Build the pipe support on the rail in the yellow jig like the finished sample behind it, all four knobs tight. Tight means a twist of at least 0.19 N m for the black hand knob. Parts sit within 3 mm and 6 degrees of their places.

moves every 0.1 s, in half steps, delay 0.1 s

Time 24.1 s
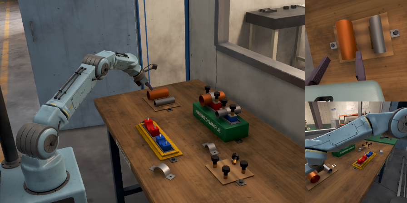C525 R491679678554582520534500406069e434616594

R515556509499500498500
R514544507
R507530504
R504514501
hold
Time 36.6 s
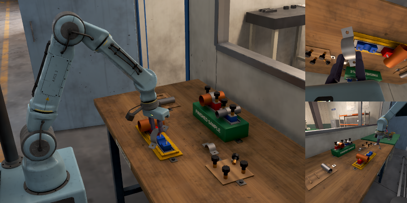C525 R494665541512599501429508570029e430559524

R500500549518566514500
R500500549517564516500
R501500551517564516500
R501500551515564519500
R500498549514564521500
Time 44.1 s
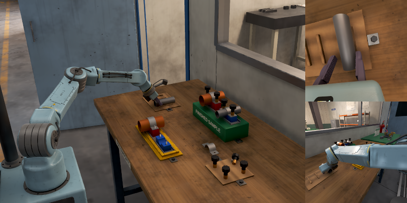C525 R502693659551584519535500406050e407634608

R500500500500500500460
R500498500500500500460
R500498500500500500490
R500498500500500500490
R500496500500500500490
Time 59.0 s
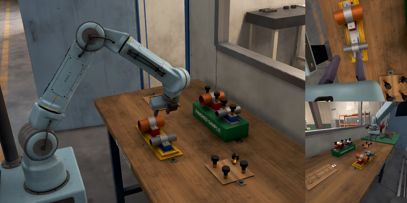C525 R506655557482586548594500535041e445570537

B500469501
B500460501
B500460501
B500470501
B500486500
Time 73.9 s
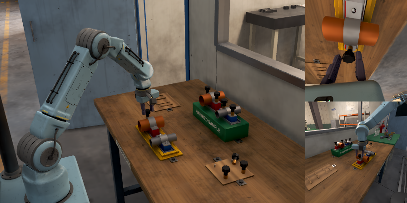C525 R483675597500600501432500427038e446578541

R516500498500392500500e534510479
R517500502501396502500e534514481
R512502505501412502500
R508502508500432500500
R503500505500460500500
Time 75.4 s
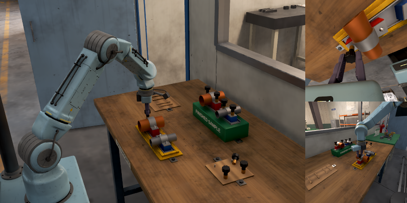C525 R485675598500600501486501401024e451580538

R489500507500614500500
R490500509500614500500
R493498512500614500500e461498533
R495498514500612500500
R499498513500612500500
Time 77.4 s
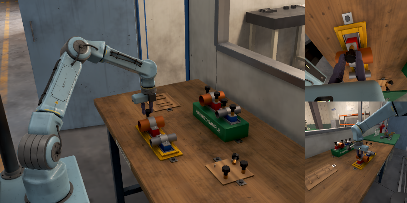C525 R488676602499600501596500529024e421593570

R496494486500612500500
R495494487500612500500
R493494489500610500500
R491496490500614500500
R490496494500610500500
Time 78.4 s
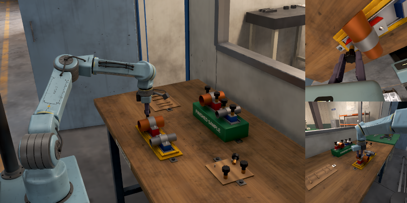C525 R485676598499600501487501401024e405614585

hold
R500494500
R500494500500498500513
R501494498500478500500
R505494497500452500500
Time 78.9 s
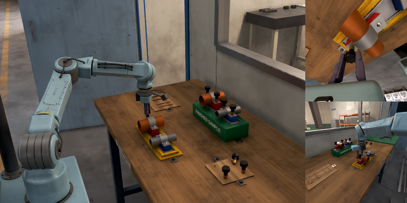C525 R485676598499600501481501402025e405616586

R511500495500424500500
R515502496500402500500
R515500500500392500500
R514502507500390500500e531460475
R513502511500388500500e531466475
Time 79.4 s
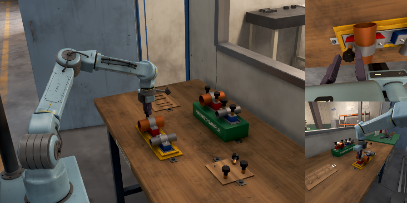C525 R488676597499600501554501416038e411605580

R510500514500388500500
R504498515500388500500
R502500516500388500500
R498500517500388500500
R496500516500390500500
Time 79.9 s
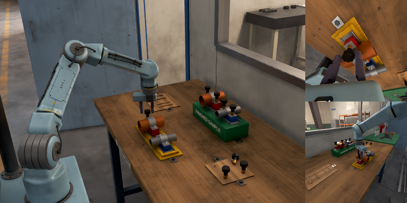C525 R490676601500600501600500507038e419595572

R491500515500388500500
R489500513498388501500e519480478
R486500510498388501500e517480479
R484500508500388500500e518478475
R484500502500388500500e519476470
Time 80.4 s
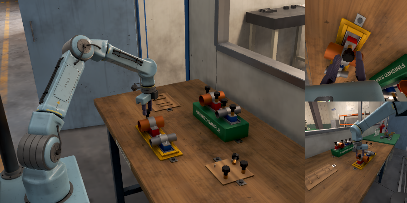C525 R487676605500600500543500590038e426589566

R483500498500390500500e519478470
R483500496500388500500e519478470
R484500494500386500500
R487500489500388500500
R488500487500388500500
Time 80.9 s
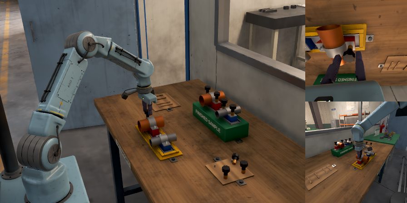C525 R483676604500600501441499581038e431582557

R492500486500386500500
R496500485500386500500
R499500482500390500500
R502500483500390500500e526492473
R506502484500390500500
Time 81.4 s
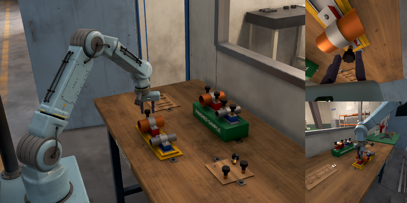C525 R481676600500600501401500486038e439578547

R509502485500388500500
R513500488500388500500
R514500492500390500500
R515500496500388500500
R516500500500392500500
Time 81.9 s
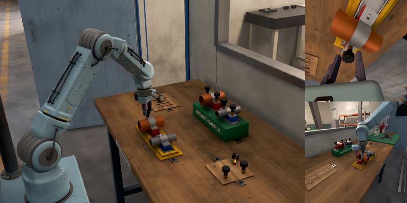C525 R484676597500600501464501407038e448578540

R512500505500408500500
R508502506501428502500
R505500505501456502500
R502500501500484500500
hold
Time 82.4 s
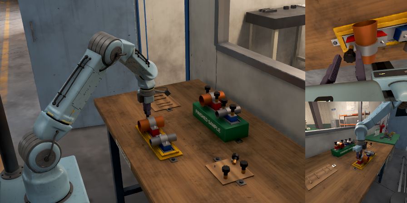C525 R487676598499600501539501408038e456581536

hold
R496500501500526500480e486496510
R494500502500556500500
R490500501500582500500
R488500501500602500500
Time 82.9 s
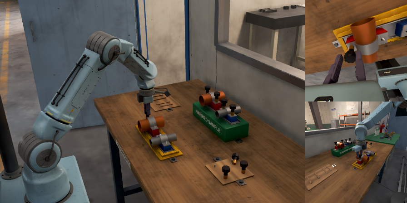C525 R486676598500600501521501402028e454580537

R488500503500612500500
R489500505500614500500
R489500507500614500491
R492500508500612500500e462498530
R495500512500612500500e461502533
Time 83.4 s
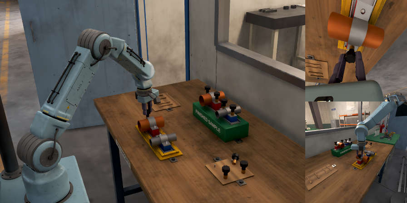C525 R483676599500600501427500432024e445578543

R497500513500614500500
R501500512500612500500
R503498512500614500500
R505498511500612500500
R509498510500610500500
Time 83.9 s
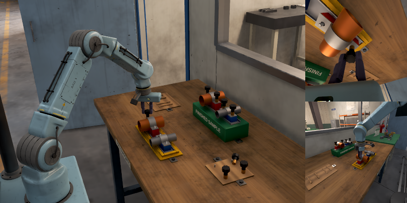C525 R482676602500600501405500532024e436580552

R510498508500610500500
R512498505500612500500e472518534
R513498503500614500500
R513498501500614500500
R514498498500612500500
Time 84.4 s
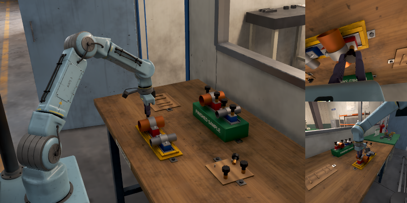C525 R485676604500600501482499598024e429584560

R514498496500612500500
R513498493500612500500
R510496491500612500500
R507496488500612500500e471526530
R505496488500612500500
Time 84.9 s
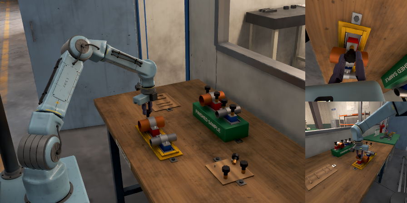C525 R488676603499600501578500563024e423591568

R503496487500610500500
R501496487500610500500
R496496486500614500500
R495496487500614500500
R493494489500610500500
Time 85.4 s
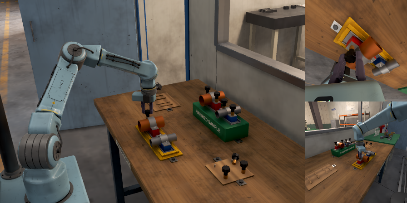C525 R488676600499600501592501462024e415599576

R492494492500610500500e466546529
R488494495500612500500
R487496497500606500500
R489496499500592500500
R492494500499570498500e482538517
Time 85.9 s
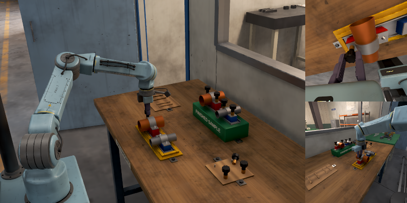C525 R486676598499600501513501401024e407612584

R496494499499536498500e488528511
R498494501500510500500
hold
hold
R501494498500474500513
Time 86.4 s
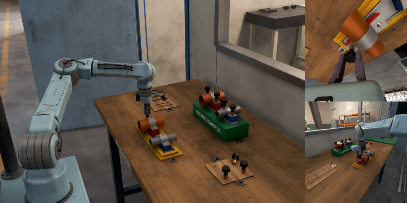C525 R485677598499600501480501402024e405618586

R507494494500444500500
R511496495500416500500
R516502498500398500500
R515502502500390500500
R514500507500390500500e531458475
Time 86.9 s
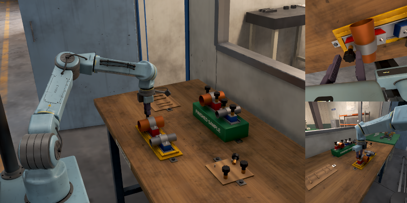C525 R487676597500600501539501408037e409609582

R511500512500388500500e531464475
R508502514500388500500
R504500515500386500500
R503498518500386500500
R498500517498390501500
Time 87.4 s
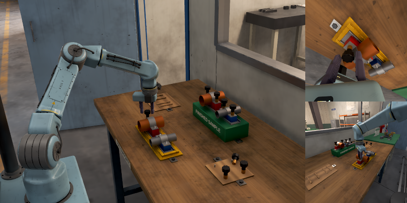C525 R490676600500600501598501479037e417598575

R494500516498388501500
R491500515500388500500
R488500511500390500500e519478477
R486500510500388500500e517478477
R483500506500386500500e518476475
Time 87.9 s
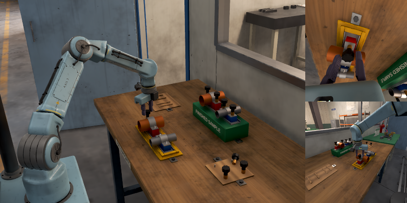C525 R488676604500600501558500582037e424590567

R484500500500388500500
R483500498498388501500
R484500496498388501500
R486502493500388500500
R487500489500388500500
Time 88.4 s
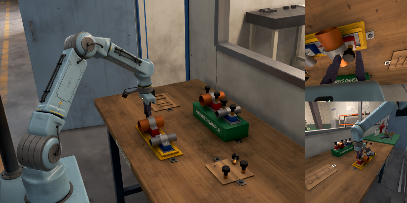C525 R484676605500600500455500589037e430584559

R488500487500388500500
R492500486500390500500e521484470
R495500483500390500500e523486469
R499500482500388500500e529488468
R504500483500388500500e533492467
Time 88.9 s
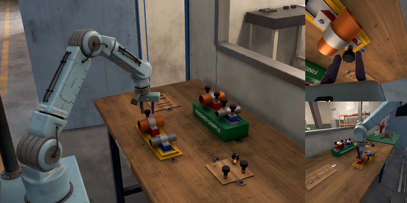C525 R481676601500600501400500504037e437579550

R507500486500388500500e533496469
R509500487500388500500e534498471
R513500488500388500500e536502472
R516502492500388500500e538506472
R515500496500388500500e537510476
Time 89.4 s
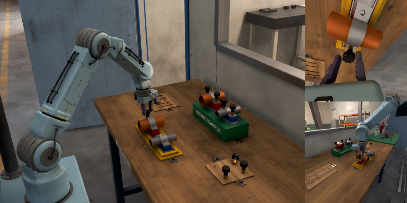C525 R483676597500600501448501415037e446578542

R515500502501396502500e534512481
R512500505500412500500
R508502506500432500500
R503500505500462500500
R502500501500486500500
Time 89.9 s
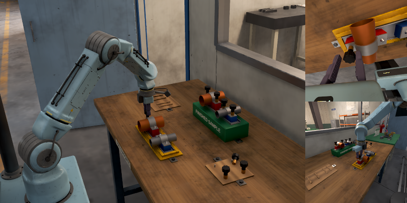C525 R487676598500600501534501406037e454581537

hold
hold
R496500501500526500480
R494500500500554500500
R490500501500580500500
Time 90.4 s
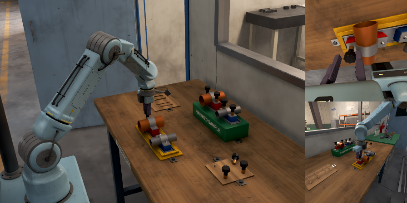C525 R487676598500600501533501406037e454581537

R490500501500598500500
R488500503500608500500
R489500505500608500500
R492500508500610500491
R492500510500608500500e464498530
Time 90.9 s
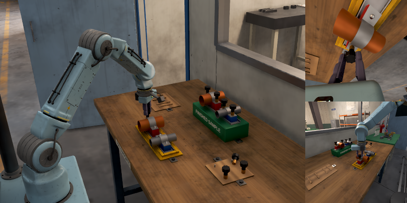C525 R484676598500600501445501416024e446579542

R495500512500608500500e463502532
R497500511500608500500
R499498513500608500500
R503498512500608500500
R505498511500610500500
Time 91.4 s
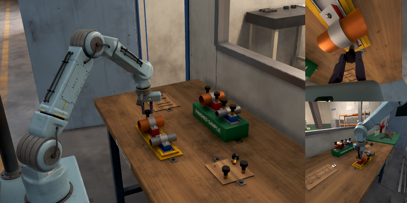C525 R482676601500600501400500504024e438579550

R507498511500608500500
R509498510500606500500
R510498508500608500500e472518534
R512498505500608500500
R513498503500606500500
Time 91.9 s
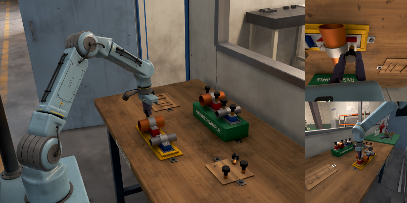C525 R484676603500600501444499583024e430583559

R512498499500608500500
R514498496500610500500
R513496495500608500500
R510496491500608500500
R510496489499608498500e471526530
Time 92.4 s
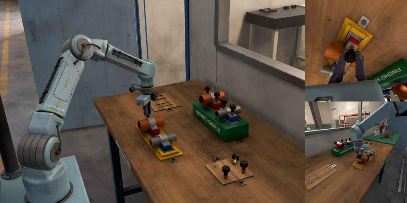C525 R487676604499600501552500586024e424589566

R507496488500608500500e471530530
R505496488500610500500
R503496487500610500500
R499496488500608500500
R496496486500608500500
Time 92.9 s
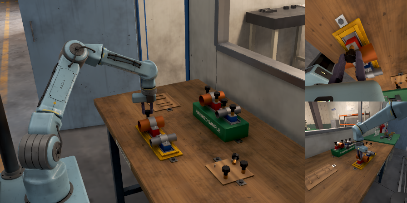C525 R489677601499600501600501499024e417597574

R495494489500596500500
R496496491500584500500
R494494493500570500500
R495494495500558500500
R495496497500550500500
